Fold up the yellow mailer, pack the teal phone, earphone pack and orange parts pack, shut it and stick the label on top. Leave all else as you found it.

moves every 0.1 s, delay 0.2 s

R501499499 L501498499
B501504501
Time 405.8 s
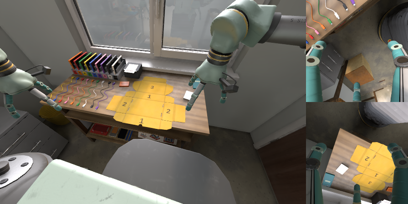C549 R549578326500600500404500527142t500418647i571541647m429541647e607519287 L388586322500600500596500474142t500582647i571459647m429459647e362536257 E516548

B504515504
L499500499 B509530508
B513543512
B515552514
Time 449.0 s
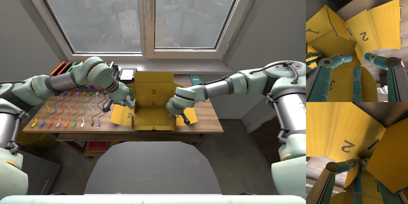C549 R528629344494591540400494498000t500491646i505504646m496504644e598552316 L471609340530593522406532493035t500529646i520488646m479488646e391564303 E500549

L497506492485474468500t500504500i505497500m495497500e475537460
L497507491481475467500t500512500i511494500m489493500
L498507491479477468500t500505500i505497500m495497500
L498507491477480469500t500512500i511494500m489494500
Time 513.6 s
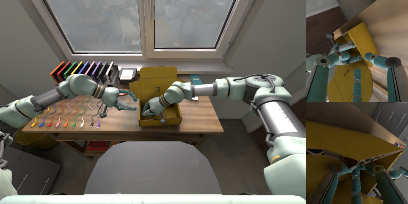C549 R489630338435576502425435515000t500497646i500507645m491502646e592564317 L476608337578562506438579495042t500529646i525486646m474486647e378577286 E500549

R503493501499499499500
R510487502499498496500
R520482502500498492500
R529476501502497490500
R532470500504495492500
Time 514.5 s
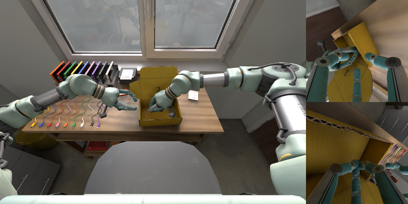C549 R501620339443582501418444509000t500497646i500507645m491502646e598552315 L476608336578562506438579495042t500529646i525486647m475486647e378577286 E500549

R541483494499501492500t500493499i505500499m501503498e522479484
R549487492497503489500t500486500i517507502m490510501e521474482
R557488491496505486500t500490501i512504502m495507501e523473479
R561488490496506485500t500485501i516505502m489509502
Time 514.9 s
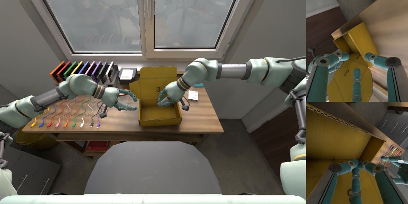C549 R513609339447585501416447505000t500494646i502507645m491502646e607544309 L476608336578562506438579495042t500529646i525485647m475486647e378577286 E500549

R562488490497506485500t500492501i508501501m494503501
R562489490497506485500t500487500i512505500m489506500
R562490490497506485500t500495500i506502500m495503500
R562491490497507485500t500489500i510505500m490506500
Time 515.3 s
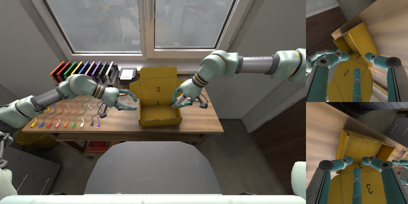C549 R534605336461592501409461512026t500479646i518511647m482511647e616536301 L476608336578562506438579495042t500529646i525485647m475486647e378577286 E500549

R562491491498507485500t500496500i505502500m495503500
R562492491498507485500t500488500i510506500m489506500e516485475
R562492490499507485500t500495500i505503500m495503500e515487475
R562492490499507485500t500488500i511506500m490506500
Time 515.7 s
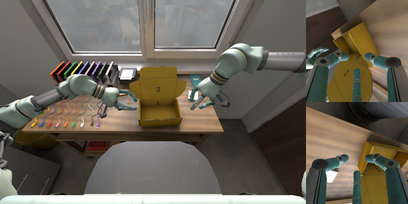C549 R556603334477597500405478521047t500468647i527515647m473516647e624530291 L476608337578562506438579495042t500529646i525485647m475486647e378577286 E500549

R556492491499506487500t500496500i505503500m496502500
R544494493499505489500t500489500i510506500m490506500e510501485
R528496496t500484500i515509500m485508500e506504492
R513498498500502496500t500476500i521512500m479512500
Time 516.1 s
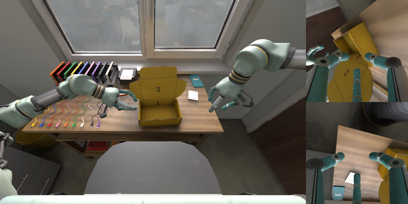C549 R577600331494600500404494529067t500458647i536521647m465521647e630527282 L476608337578562506438579495042t500529646i525485647m475486647e377577286 E500549

R504498499
Rm490506499
hold
hold
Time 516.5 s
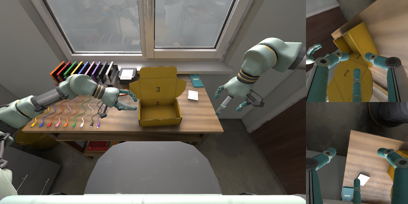C549 R585600330500600500405500532110t500437647i554531647m446531648e632528279 L476608337578562506438579495042t500529646i525485647m475486647e377577286 E500549

hold
B500500501
B502497509
B506492525
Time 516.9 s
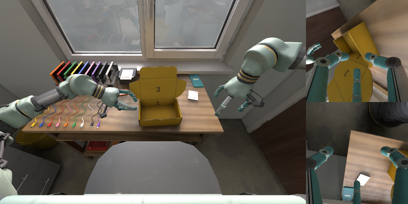C549 R585599330500600500405500532117t500433647i558533647m442533647e632528279 L476608337578562506438579495042t500529646i525485647m475486647e377577286 E500549

B511487544
B515483558
B517480567
B518479569
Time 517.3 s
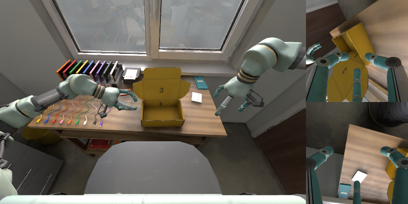C549 R585599330500600500405500532117t500433647i558533647m442533647e632528280 L476608337578562506438579496042t500529646i525485647m475486647e378577287 E500549

B517480566
B515483557
B511487544
B506493526
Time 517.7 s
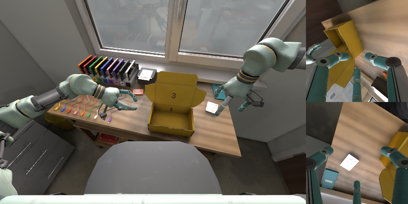C549 R584600330500600500405500532117t500433647i558533647m442533647e631528279 L476608337578562506438579495042t500529646i525485647m475486647e377577286 E500549

hold
hold
hold
hold
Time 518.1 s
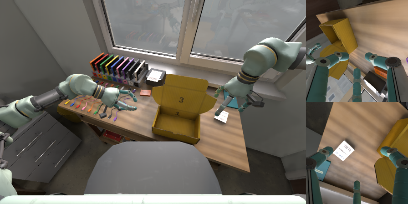C549 R584600329500600500405500532117t500433647i558533647m442533647e631528278 L475608336578562506438579495042t500529646i525485647m475486647e377577285 E500549

hold
hold
hold
hold
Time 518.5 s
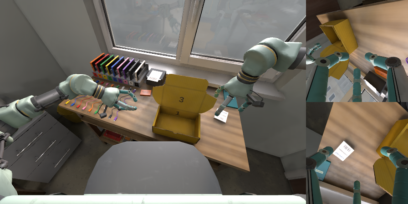C549 R585599330500600500405500532117t500433647i558533647m442533647e632528279 L476608337578562506438579495042t500529646i525485647m475486647e377577286 E500549

R508503507
R518508517
R530515528500499500500
R537518535
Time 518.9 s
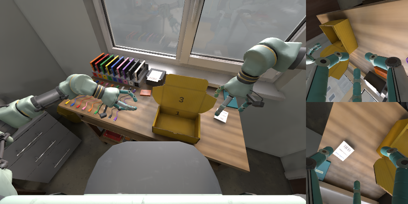C549 R585600330500600500405500532117t500433647i558533647m442533647e632528279 L476608337578562506438579495042t500529646i525485647m475486647e378577286 E500549

R541520539e496518514
R542521540
R542521540
R542521540
